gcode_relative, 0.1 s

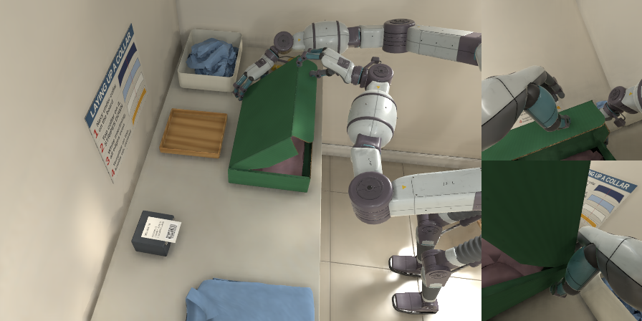R 917 -390 68, 26 23 -94, 69 63 34, 80, tips 21 7 153, 30 108 154, 6 108 154. L 698 -298 318, 71 -32 -63, -66 1 -75, 48, tips 21 -24 153, 30 -92 154, 6 -93 154. Base. Camera 787 871 1290, 8 -60 -80, -99 -13 0

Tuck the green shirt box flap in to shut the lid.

T2 G91 G1 X-0.9 Y0.3 Z-5.6 A0.0 B0.0 C0.0 S48.2
